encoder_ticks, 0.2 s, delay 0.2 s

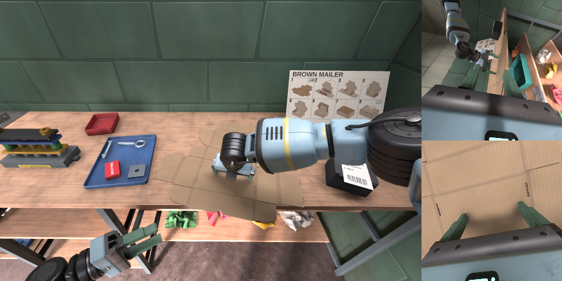R joints 114 14 -117 83 -109 63 92, 588 -78 18, 37 -8 -93, -22 -97 0, 110. L joints 7 52 -24 124 141 -23 -16, 358 139 68, 46 -89 -1, 0 1 -100, 50. Torso joints 453. Base. Head 0 40. Camera 171 0 528, 77 0 -64, 0 -100 0
3340,2207,717,2998,811,2761,3090,110,2122,2641,1778,3461,3656,1788,1870,50,453,0,0,2048,2049,2503

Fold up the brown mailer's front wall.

3364,2254,689,3148,752,2745,3113,110,2124,2643,1779,3463,3656,1790,1872,50,452,0,0,2048,2050,2503
